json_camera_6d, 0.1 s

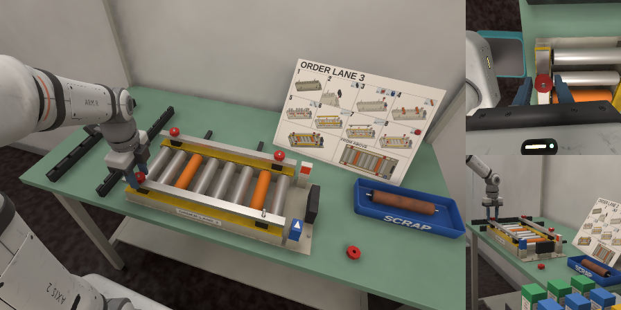R -247 59 662, -1 71 71, 24 -68 69, 39. Base. Camera 616, 1 -71 -71
{"arm": {"position": [-0.247, 0.059, 0.662], "rotation": [-0.970, -0.178, 0.164, 0.242, -0.683, 0.689], "gripper": 0.039}, "base": [0.000, 0.000, 0.000]}

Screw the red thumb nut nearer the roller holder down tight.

{"arm": {"position": [-0.247, 0.059, 0.662], "rotation": [-0.968, 0.170, -0.185, -0.251, -0.685, 0.684], "gripper": 0.039}, "base": [0.000, 0.000, 0.000]}
